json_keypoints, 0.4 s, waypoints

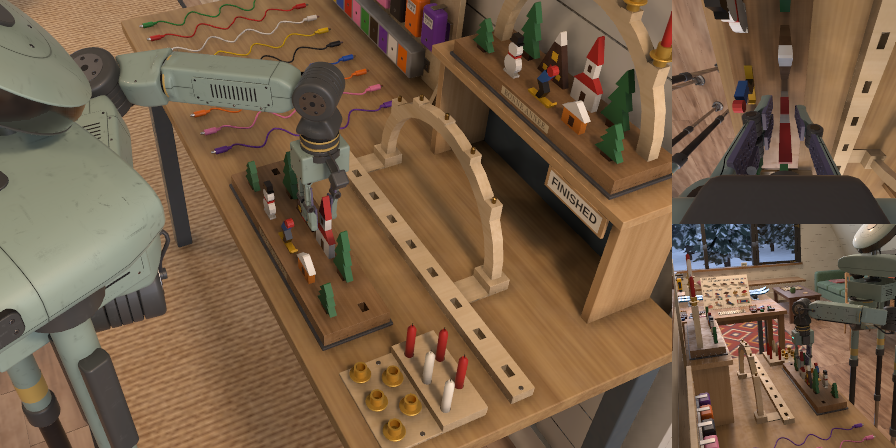R 612 -9 108, 0 0 -100, 93 -38 0, 28. Base. Camera -88 -684 1004, 54 49 -69, 68 -73 1
{"arm": {"points": [611.8, -8.4, 228.0, 589.6, 0.3, 108.0, 634.3, -17.8, 108.1]}, "base": [0.0, 0.0, 0.000]}

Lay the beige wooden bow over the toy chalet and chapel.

{"arm": {"points": [647.2, 15.3, 298.0, 625.1, 24.1, 177.9, 669.7, 6.1, 178.0]}, "base": [-0.1, 0.0, 0.000]}
